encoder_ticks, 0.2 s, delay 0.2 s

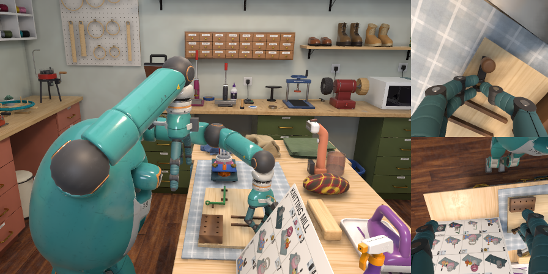R joints 118 88 -58 117 130 -112 -23, 307 -257 1218, 0 0 -100, 0 100 0, 126, tips 0 -75 146, 12 74 147, -12 74 147. L joints 97 23 -71 67 -94 90 -87, 527 -27 923, 0 -1 -100, -87 -49 0, 3, tips 0 9 143, 12 -9 145, -12 -12 146. Torso joints 467. Base. Camera 435 -990 1540, -9 95 -30, 100 9 1
3392,3050,1389,3381,3529,770,1786,126,0,-75,146,12,74,147,-12,74,147,3149,2310,1244,2807,975,3070,1054,3,0,9,143,12,-9,145,-12,-12,146,467,0,0,2048

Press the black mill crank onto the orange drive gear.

3394,3049,1389,3381,3529,770,1788,126,0,-75,146,12,74,147,-12,74,147,3158,2385,1264,2898,1002,3104,1070,0,0,5,141,12,-7,143,-12,-5,144,467,0,0,2048
